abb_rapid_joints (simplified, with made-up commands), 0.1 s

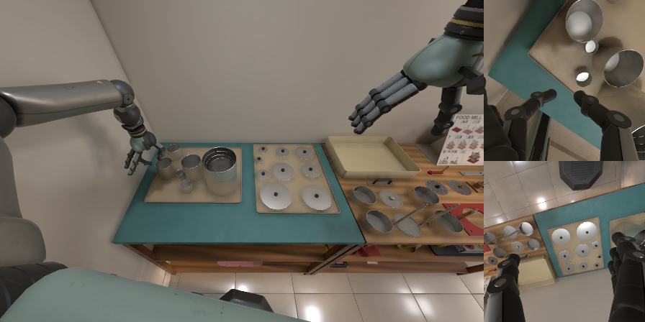R joints 159 29 -134 101 -82 54 52, 472 -238 598, 0 0 -100, 0 100 0, 126, tips 0 -75 145, 23 74 147, 0 74 147, -23 74 147. L joints 109 54 -130 75 -69 17 -110, 565 488 248, 0 -1 -100, 76 -65 0, 24, tips 0 23 144, 23 -102 129, 0 -19 146, -23 -101 131. Torso joints 937. Base. Camera 134 16 802, 66 12 -74, 18 -98 0
T_ROB_R: MoveAbsJ [158.6,29.3,-134.3,101.0,-81.6,54.1,52.0], v10, fine, tool0;
T_ROB_R: g_MoveTo 126.1;
T_ROB_R: Set_thumb [0.0,-75.3,145.1];
T_ROB_R: Set_index [23.0,73.7,146.7];
T_ROB_R: Set_middle [0.0,73.7,146.7];
T_ROB_R: Set_ring [-23.0,73.6,146.7];
T_ROB_L: MoveAbsJ [109.0,54.3,-129.9,75.5,-68.8,16.8,-109.9], v10, fine, tool0;
T_ROB_L: g_MoveTo 23.7;
T_ROB_L: Set_thumb [0.0,22.6,144.4];
T_ROB_L: Set_index [23.0,-102.0,129.1];
T_ROB_L: Set_middle [0.0,-18.8,146.3];
T_ROB_L: Set_ring [-23.0,-100.7,130.9];
Set_torso [936.7];
Set_base [0.0,0.0,0.0];

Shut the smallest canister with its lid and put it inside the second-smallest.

T_ROB_R: MoveAbsJ [158.6,29.3,-134.3,101.0,-81.6,54.1,51.9], v10, fine, tool0;
T_ROB_L: MoveAbsJ [109.0,54.2,-129.9,75.5,-68.8,16.8,-109.8], v10, fine, tool0;
T_ROB_L: g_MoveTo 25.2;
T_ROB_L: Set_thumb [0.0,22.7,144.9];
T_ROB_L: Set_index [23.0,-101.8,129.1];
T_ROB_L: Set_middle [0.0,-20.3,146.8];
T_ROB_L: Set_ring [-23.0,-102.4,129.4];
Set_base [0.5,-0.6,-0.2];
